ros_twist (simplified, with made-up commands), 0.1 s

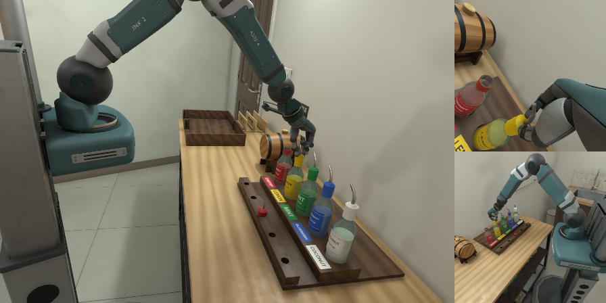R 652 -177 211, -1 -10 -99, 99 -17 1, 4, tips 14 34 123, 16 62 124, 7 44 68. Base. Camera -22 -701 540, 53 75 -39, 83 -55 8

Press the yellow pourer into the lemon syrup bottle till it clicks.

twist: {linear: {x: -0.019, y: 0.007, z: 0.160}, angular: {x: -0.06, y: 0.10, z: 0.17}}
gripper: {position: 0.000}
thumb: {thumb_x: 0.000, thumb_y: 0.000, thumb_z: 0.000}
index: {index_x: 0.000, index_y: 0.000, index_z: 0.000}
middle: {middle_x: 0.000, middle_y: 0.005, middle_z: -0.011}
cmd_vel: {linear: {x: 0.000, y: 0.000}, angular: {z: 0.00}}
